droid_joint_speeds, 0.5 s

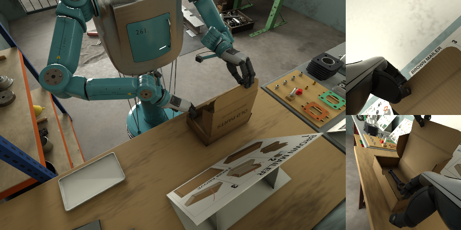R joints 69 37 -83 104 60 -42 34, 468 -23 82, -16 27 -95, 76 65 5, 50, tips 15 14 124, 21 80 126, 4 79 126. L joints 36 25 -39 122 -23 -70 51, 583 150 250, 72 3 -69, -69 -4 -72, 0, tips 15 -40 123, 19 -53 125, 7 -52 126. Torso joints 294. Base. Camera 894 -293 722, -54 28 -80, 48 87 -3

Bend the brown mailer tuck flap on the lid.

[0.00, 0.00, 0.00, -0.01, 0.01, 0.00, -0.01, 0.47, 0.000, 0.000, 0.000, 0.000, 0.000, 0.000, 0.000, 0.002, 0.001, -0.48, 0.00, -0.04, -0.10, -1.14, 0.56, 0.69, 1.00, 0.000, 0.000, 0.000, 0.000, 0.000, 0.000, -0.001, 0.003, -0.001, 0.000, 0.000, 0.000, 0.000]
